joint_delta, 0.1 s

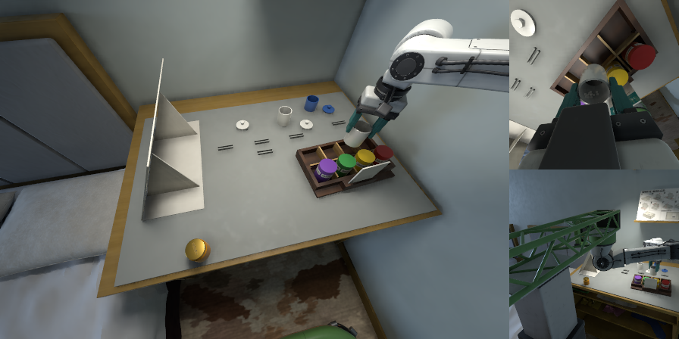R joints 69 95 -102 107 92 -77 70, 816 -218 164, 0 1 -100, -55 -84 -1, 55. Torso joints 437. Base. Head -12 58. Camera 510 181 543, 52 -11 -85, -21 -98 0

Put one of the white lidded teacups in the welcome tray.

R483477480436485513456487 T499 B500500500
